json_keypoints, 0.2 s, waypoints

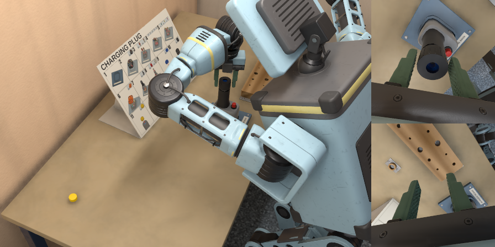R 395 -255 227, 0 -1 -100, -97 23 0, 40. L 394 -1 183, 1 1 -100, -81 -59 -1, 48. Base. Camera -183 931 1091, 44 -55 -71, -78 -63 0
{"right": {"points": [395.3, -254.6, 347.0, 424.1, -262.3, 226.9, 365.8, -248.4, 227.0]}, "left": {"points": [393.1, -1.9, 303.1, 366.4, -21.2, 182.9, 421.2, 18.8, 183.4]}, "base": [0.0, 0.0, 0.000]}

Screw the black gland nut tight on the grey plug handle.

{"right": {"points": [395.5, -254.8, 347.0, 424.2, -262.5, 227.0, 365.9, -248.7, 227.1]}, "left": {"points": [392.7, -1.5, 304.1, 378.4, -31.4, 183.9, 409.1, 29.2, 184.4]}}
